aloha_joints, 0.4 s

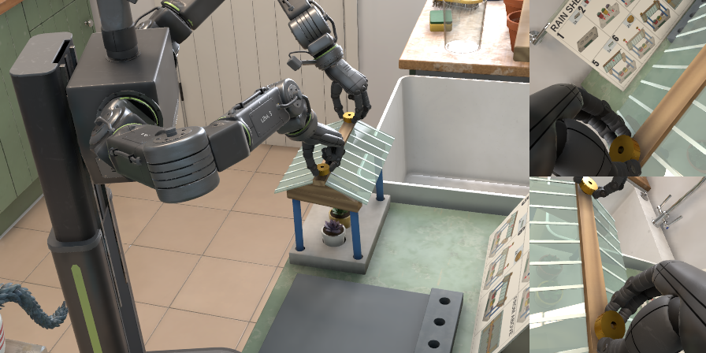R joints 130 61 -122 135 81 -52 44, 423 -151 234, -2 -1 -100, 84 54 -2, 19, tips 11 24 104, 20 56 105, 6 56 104, -8 33 50, -18 33 45. L joints 129 32 -125 116 85 -41 54, 491 49 234, -2 1 -100, -83 55 2, 19, tips 14 -23 104, 20 -55 105, 5 -56 105, -8 -33 50, -17 -33 45. Torso joints 717. Base. Camera 385 -1449 1043, -5 84 -53, 100 0 -8
[2.253, 0.563, -2.187, 2.024, 1.486, -0.710, 0.934, 0.24, 0.014, -0.023, 0.104, 0.020, -0.055, 0.105, 0.005, -0.056, 0.105, -0.008, -0.033, 0.050, -0.017, -0.033, 0.045, 2.269, 1.065, -2.131, 2.348, 1.421, -0.906, 0.772, 0.24, 0.011, 0.024, 0.104, 0.020, 0.056, 0.105, 0.006, 0.056, 0.104, -0.008, 0.033, 0.050, -0.018, 0.033, 0.045, 0.717, 0.000, 0.000, 0.000]

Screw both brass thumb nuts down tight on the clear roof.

[1.845, 0.652, -1.779, 1.673, 2.192, -0.998, -0.725, 0.06, 0.013, -0.033, 0.102, 0.019, -0.050, 0.104, 0.005, -0.050, 0.103, -0.008, -0.034, 0.048, -0.017, -0.034, 0.044, 2.360, 0.663, -2.191, 2.366, 1.348, -1.365, 2.055, 0.05, 0.013, 0.034, 0.101, 0.019, 0.050, 0.104, 0.005, 0.052, 0.103, -0.008, 0.034, 0.049, -0.018, 0.034, 0.043, 0.718, 0.000, 0.000, 0.000]
